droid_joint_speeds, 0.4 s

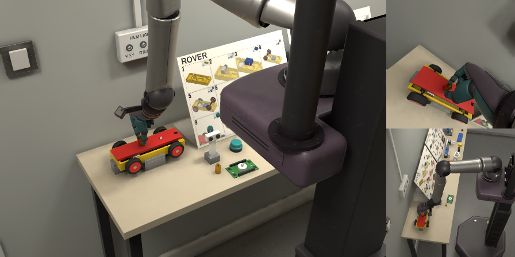R joints -26 78 -3 93 29 -28 -3, 539 179 90, 0 0 -100, 100 0 0, 8, tips 15 30 125, 15 61 126, 6 45 70, -10 42 62, -21 40 57. Torso joints 936. Base. Camera -474 589 884, 71 -41 -57, -51 -86 -1

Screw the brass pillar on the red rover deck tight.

[0.00, 0.00, 0.00, 0.00, 0.00, 0.00, 0.00, 0.90, -0.030, 0.004, 0.000, 0.027, -0.002, 0.000, 0.000, 0.000, 0.000, 0.000, 0.000, 0.000, 0.000, 0.000, 0.000, 0.000, 0.000, 0.000, 0.000]
